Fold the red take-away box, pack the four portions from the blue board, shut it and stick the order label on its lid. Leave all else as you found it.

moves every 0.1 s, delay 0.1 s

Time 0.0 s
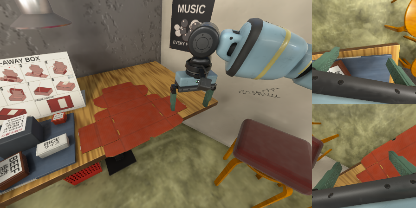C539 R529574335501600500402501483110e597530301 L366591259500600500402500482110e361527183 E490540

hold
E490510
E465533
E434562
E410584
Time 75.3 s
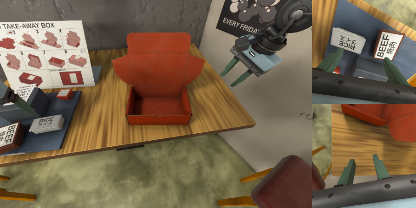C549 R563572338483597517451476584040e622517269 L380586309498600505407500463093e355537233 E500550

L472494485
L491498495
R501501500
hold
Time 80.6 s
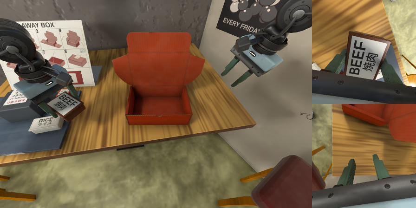C549 R564572338483597517451477584040e623517269 L427584319500600500451500413074e371526265 E500550

L552500515501485500500e536491533
L552499515501484499500
L552499515501484499500
L552500515500485500500
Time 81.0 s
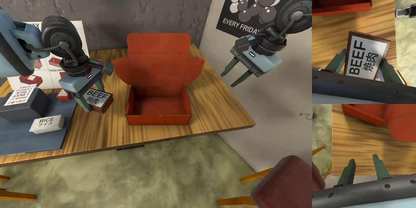C549 R563573338483597517451476584040e623517269 L450584325500600500472500404074e387524281 E500550

L552500515500485500500
L552502513501486500500e548496521
L552505511501488500500
L551512507501492500500
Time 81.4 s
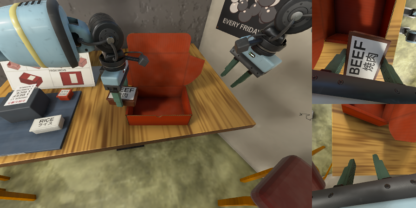C549 R564573338483597517451477584040e623517269 L472585331500600499494499400074e407522291 E500550

L546517503
L528512501
L509504500
hold
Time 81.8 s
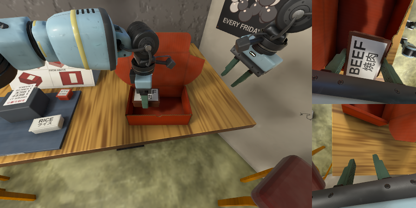C549 R563572338483597517451477584040e622517269 L491590333499600500502500400074e424525296 E500550

hold
hold
hold
L500511500
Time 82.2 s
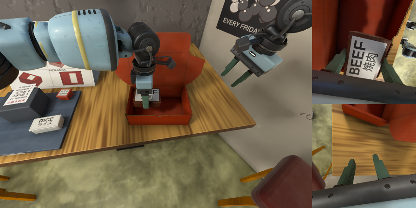C549 R564572338483597517451477584040e623517269 L491590333500600500501500400074e424525297 E500550

L500523500
L499529499
L499527499
L499523499
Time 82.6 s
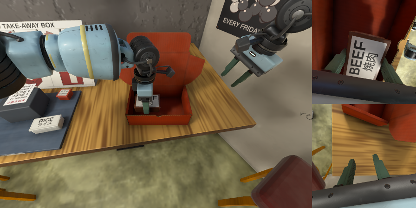C549 R564572338483597517451477584040e623517269 L491600333500600500501500400074e424530297 E500550

L500519500
L501518500e503508501
L500516500e503507501
L500510500e501503500
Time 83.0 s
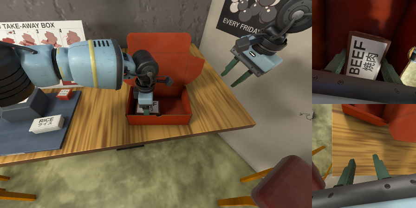C549 R564573338483597517451476584040e623517269 L491609333500600500501500400074e425535298 E500550

hold
hold
hold
L500500500500500500508
hold
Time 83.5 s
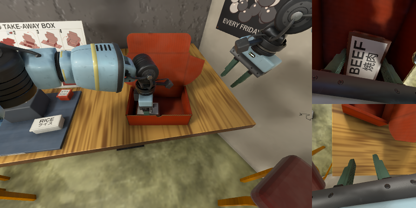C549 R564573338483597517451477584040e623517269 L491611333500600500501500400074e425536298 E500550

hold
hold
L500491500
L500475500
